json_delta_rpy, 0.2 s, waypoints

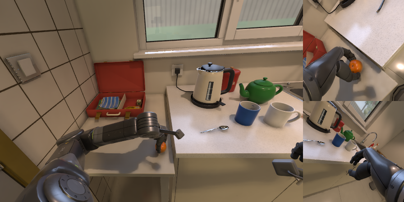R 485 -81 1023, 42 5 -91, 90 10 42, 20, tips 15 29 124, 23 64 125, 6 65 125, -10 40 66, -21 39 60. L 395 308 869, -7 -3 -100, -92 -38 8, 45, tips 15 -15 124, 24 -74 125, 6 -75 125, -10 -40 61, -20 -39 55. Base. Head 43 28. Camera 104 63 1352, 60 60 -53, 67 -74 -6

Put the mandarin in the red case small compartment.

{"right": {"thumb": {"thumb_x": 0.0, "thumb_y": 0.1, "thumb_z": -0.3}, "index": {"index_x": 0.0, "index_y": 0.0, "index_z": 0.1}, "middle": {"middle_x": 0.0, "middle_y": -0.1, "middle_z": 0.2}, "ring": {"ring_x": -0.1, "ring_y": 0.1, "ring_z": -0.1}, "little": {"little_x": 0.2, "little_y": 0.0, "little_z": 0.2}}, "left": {"position": {"x": 0.0, "y": -0.1, "z": 0.1}, "grip": 0.31, "thumb": {"thumb_x": 0.7, "thumb_y": -9.1, "thumb_z": -0.8}, "index": {"index_x": -0.5, "index_y": 3.5, "index_z": -0.4}, "middle": {"middle_x": 0.0, "middle_y": 4.2, "middle_z": -0.9}, "ring": {"ring_x": 0.0, "ring_y": 0.0, "ring_z": -2.2}, "little": {"little_x": -0.1, "little_y": 0.3, "little_z": -1.4}}, "head": {"pan": -0.1, "tilt": 0.1}}
